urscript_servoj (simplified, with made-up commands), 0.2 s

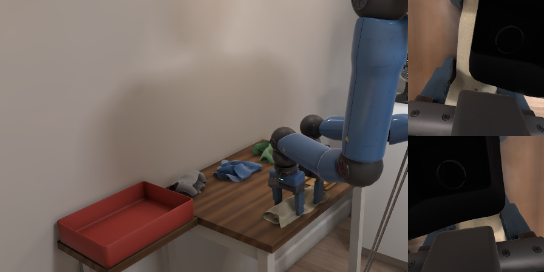R joints -24 0 89 6 -87 -66, 401 -44 17, 0 12 -99, 100 1 0, 64. L joints -24 0 90 6 -87 -66, 403 48 18, 0 -12 -99, -100 0 0, 66. Torso joints 738. Base. Camera -336 1121 702, 67 -66 -33, -71 -70 -5
right: servoj([-0.4236, -0.0021, 1.5620, 0.1095, -1.5152, -1.1565])
right: rq_move(81)
left: servoj([-0.4102, -0.0060, 1.5680, 0.1104, -1.5118, -1.1597])
left: rq_move(76)
set_torso([0.738])
set_base([0.000, 0.000, 0.0000])

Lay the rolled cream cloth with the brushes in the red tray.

right: servoj([-0.4235, -0.0018, 1.5612, 0.1095, -1.5147, -1.1568])
right: rq_move(89)
left: servoj([-0.4101, -0.0057, 1.5671, 0.1104, -1.5114, -1.1598])
left: rq_move(85)
